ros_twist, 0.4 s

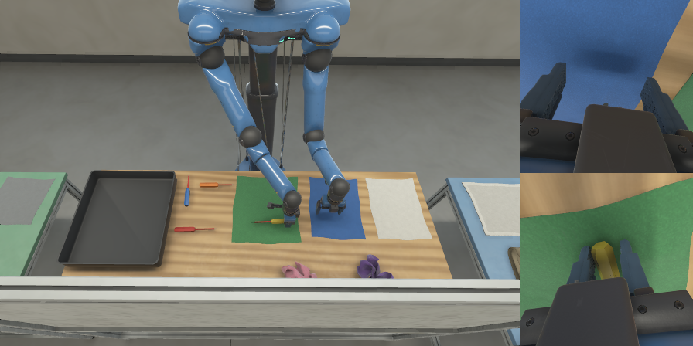R 559 122 16, 0 0 -100, 100 -1 0, 34. L 524 312 59, 0 0 -100, 0 -100 0, 94. Base. Camera 1092 -19 1278, -54 1 -84, 0 100 1

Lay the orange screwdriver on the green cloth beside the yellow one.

right_twist: {linear: {x: -0.008, y: -0.021, z: 0.078}, angular: {x: 0.00, y: 0.00, z: 0.00}}
right_gripper: {position: 0.037}
left_twist: {linear: {x: 0.000, y: 0.000, z: 0.000}, angular: {x: 0.00, y: 0.00, z: 0.00}}
left_gripper: {position: 0.094}
cmd_vel: {linear: {x: 0.000, y: 0.000}, angular: {z: 0.000}}
